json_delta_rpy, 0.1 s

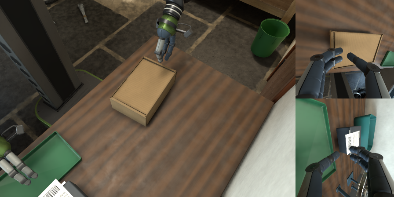R 447 -446 108, 79 -9 -60, 60 -7 80, 24, tips 0 -21 145, 12 20 147, -12 20 147. L 564 109 151, 7 -31 -95, -1 -95 31, 10, tips 0 14 145, 12 -13 147, -12 -12 146. Base. Camera 799 -376 745, -27 44 -86, 85 53 1

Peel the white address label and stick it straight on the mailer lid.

{"right": {"position": {"x": 9.5, "y": -1.1, "z": -5.1}, "rotation": {"roll": -0.3, "pitch": -1.6, "yaw": 0.1}, "grip": 0.14, "thumb": {"thumb_x": 0.0, "thumb_y": 0.0, "thumb_z": 1.0}, "index": {"index_x": 0.0, "index_y": -0.1, "index_z": 1.0}, "middle": {"middle_x": 0.0, "middle_y": 0.0, "middle_z": 1.0}}}
